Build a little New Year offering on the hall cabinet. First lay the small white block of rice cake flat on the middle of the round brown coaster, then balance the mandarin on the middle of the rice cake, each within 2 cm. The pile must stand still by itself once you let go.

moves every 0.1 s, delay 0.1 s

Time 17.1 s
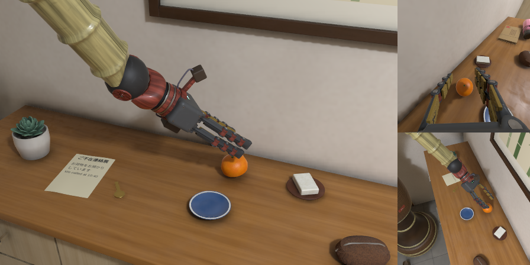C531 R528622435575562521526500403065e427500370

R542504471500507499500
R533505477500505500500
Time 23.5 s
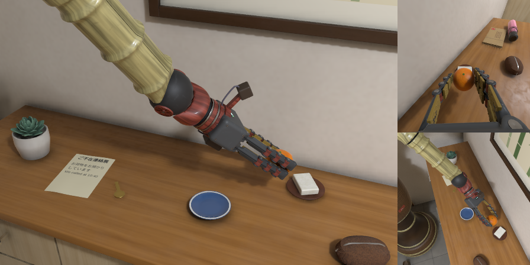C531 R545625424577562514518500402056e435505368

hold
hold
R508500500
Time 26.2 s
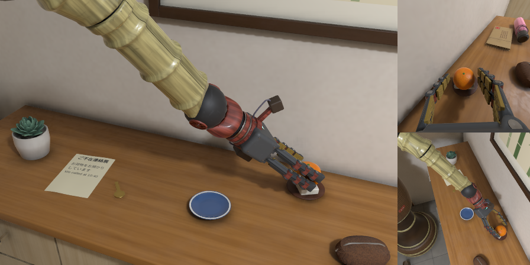C531 R558631426577562514518500402076e444514370

R464467491
R462466491
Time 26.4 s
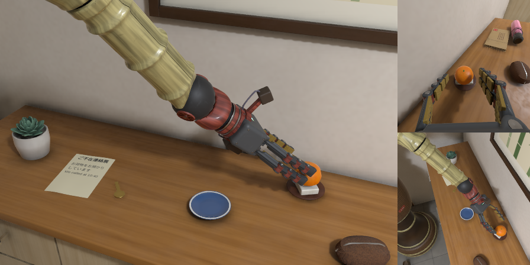C531 R551625425577562515518500402090e438507368

R466470492
R474477493
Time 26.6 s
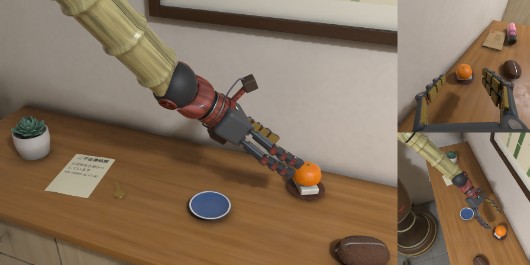C531 R544618424578561515518500402102e432501365

R484486494
hold
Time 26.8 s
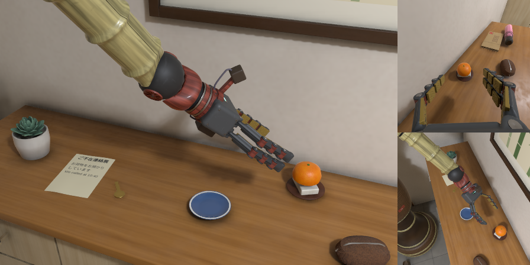C531 R540615423577562515518500402102e429497364

R498499498
hold
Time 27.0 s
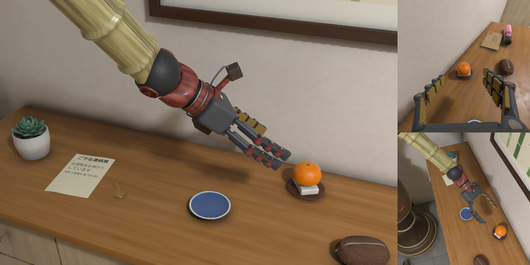C531 R540615423577562514518500402101e429497364

hold
hold
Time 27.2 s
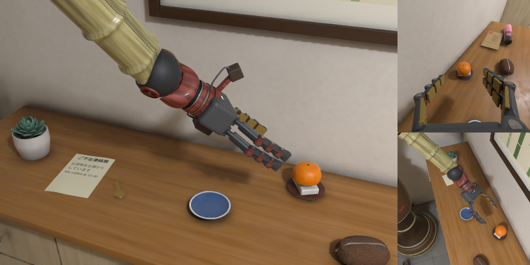C531 R540615423577562514518500402102e429497364

hold
R499497498
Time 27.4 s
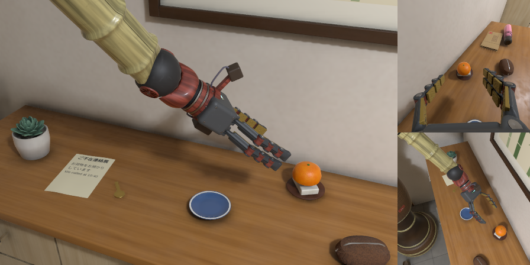C531 R540615423577562514518500402102e429497364

hold
hold
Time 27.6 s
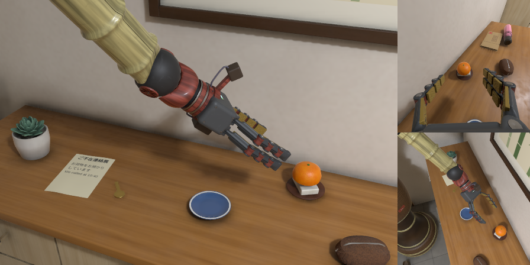C531 R540615423577562514518500402102e429497364

hold
hold
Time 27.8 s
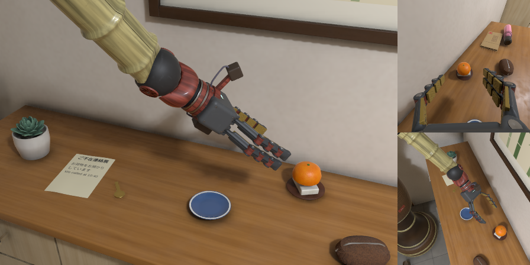C531 R540615423577562514518500402102e429497364

hold
hold
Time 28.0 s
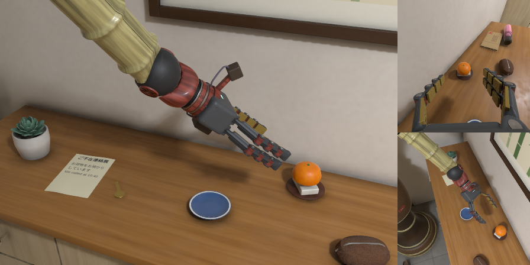C531 R540615423577562514518500402102e429497364

hold
hold
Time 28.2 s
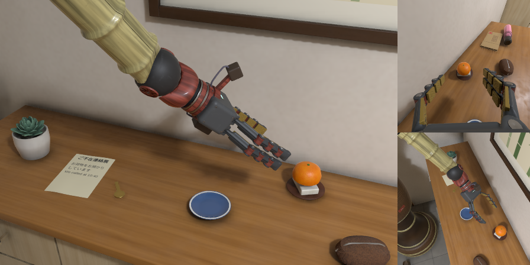C531 R540615423577562514518500402102e429497364

hold
hold
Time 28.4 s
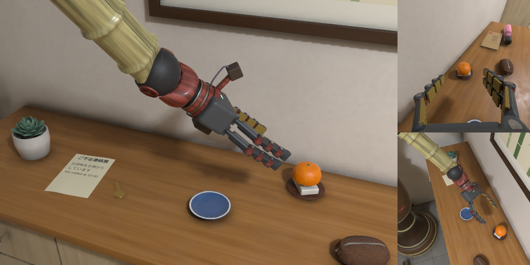C531 R540615423577562514518500402102e429497364

done
